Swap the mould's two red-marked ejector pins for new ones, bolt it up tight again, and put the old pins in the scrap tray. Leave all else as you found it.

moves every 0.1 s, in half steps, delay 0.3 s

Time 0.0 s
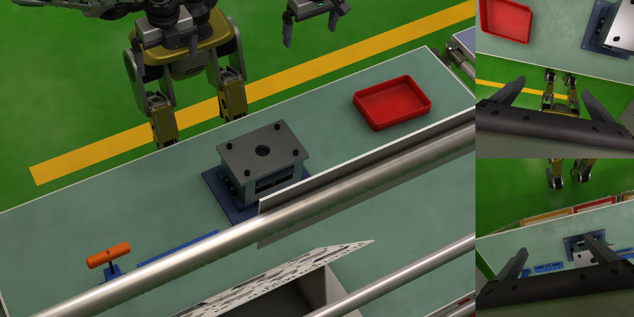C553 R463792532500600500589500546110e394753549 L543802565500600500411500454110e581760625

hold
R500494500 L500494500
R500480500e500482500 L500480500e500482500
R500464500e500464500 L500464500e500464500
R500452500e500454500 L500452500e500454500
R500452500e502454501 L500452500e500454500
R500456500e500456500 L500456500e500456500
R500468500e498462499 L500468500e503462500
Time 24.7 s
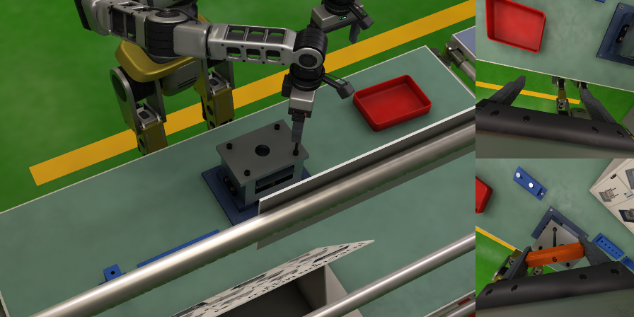C553 R534804502500600500483500401089e465759520 L557814568500600500411500454110e583763635

R500500500500406500500
R500500500500402500500
R500500500500402500500
R500500500500402500500
R500500500500400500500
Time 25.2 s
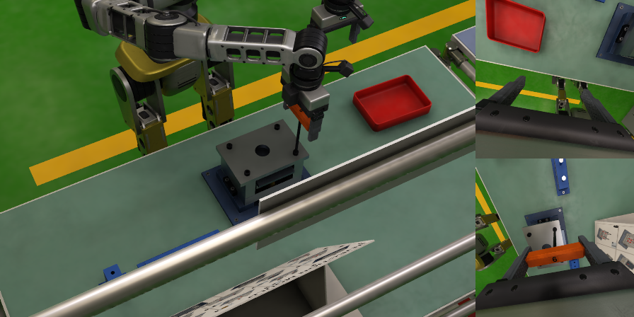C553 R534804502500600500556500417089e465760520 L557814568500600500411500454110e583763635

R500500500500400500500
R500500500500402500500
R500500500500402500500
R500500500500408500500
R500500500500440500500
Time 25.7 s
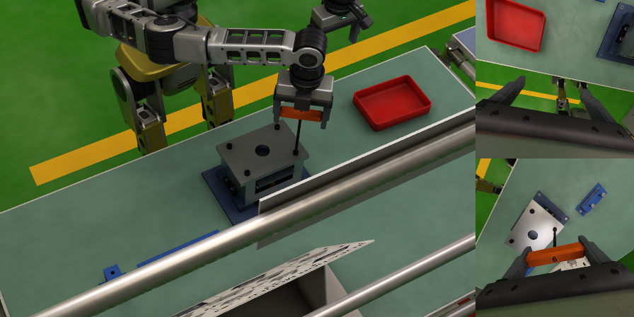C553 R534804502500600500600500493089e465762519 L557814568500600500411500454110e583763635

hold
hold
hold
R500494500500508500500
R500488500500516500500
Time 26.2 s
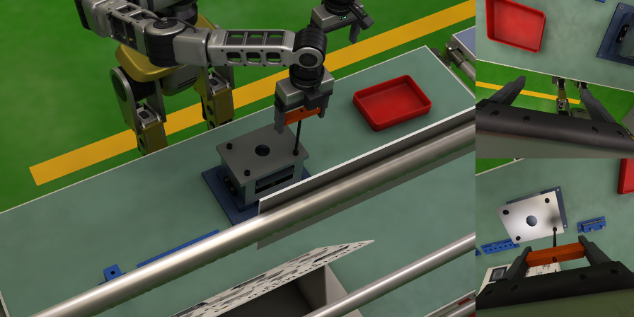C553 R534804502500600500589500545089e465763518 L557814568500600500411500454110e583763635

R500482500500530500500
R499486502500544500500
R497488503500564500500
R496488505500580500500e492482504
R492488509500590500500
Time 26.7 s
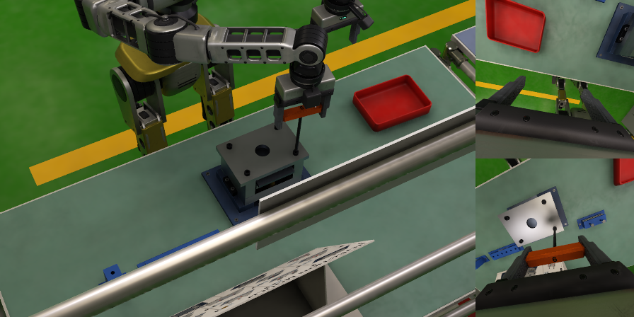C553 R534802502500600500595500530089e466762519 L557814568500600500411500454110e583763635

R487490515500592500500
R485496519500592500500
R482500522500592500500
R480500525500592500500
R478498526500592500500
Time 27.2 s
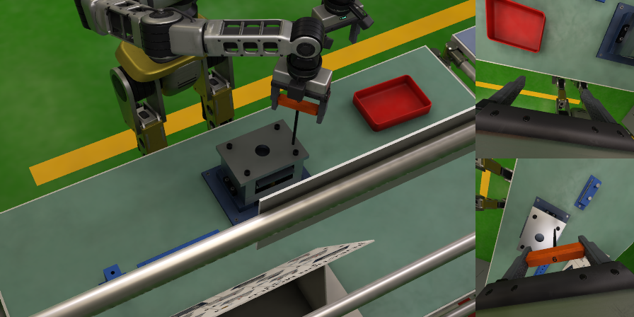C553 R532799504500600500590500456089e463758519 L557814568500600500411500454110e583763635

R480498525500592500500
R480500525500592500500e476474501
R481500523500592500500
R482498522500592500500
R486498517500592500500
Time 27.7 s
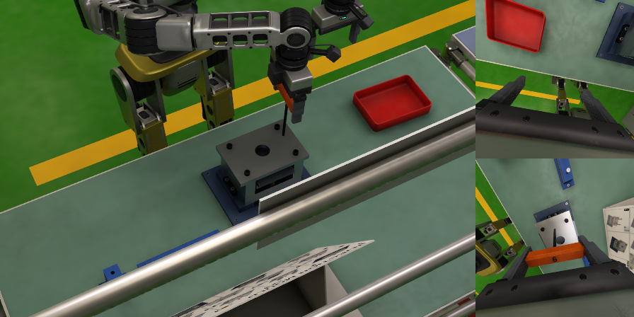C553 R527799511500600500526500404089e456754516 L557814568500600500411500454110e583763635

R487500515500592500500
R490502512500594500500
R491502511500590500500e491476514
R495504506500574500500
R497504503500552500500
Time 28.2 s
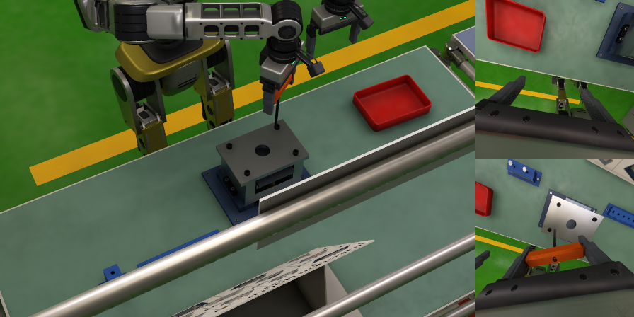C553 R523800516500600500445500416089e451748517 L557814568500600500411500454110e583763635

R500504500500528500500
R500500500500510500500
hold
hold
R500500500
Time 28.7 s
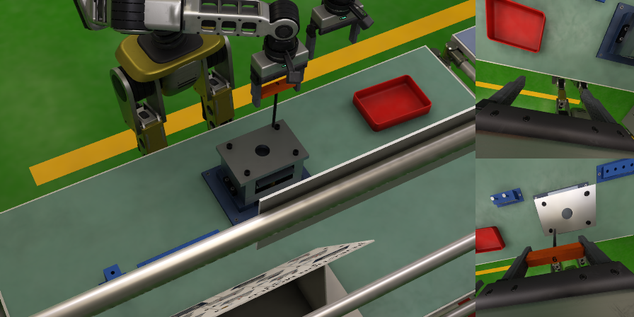C553 R522801517500600500412500453089e450744520 L557814568500600500411500454110e583763635

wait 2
R505504507
R511506512
R513508513
R510508510
R506508508
R503506505
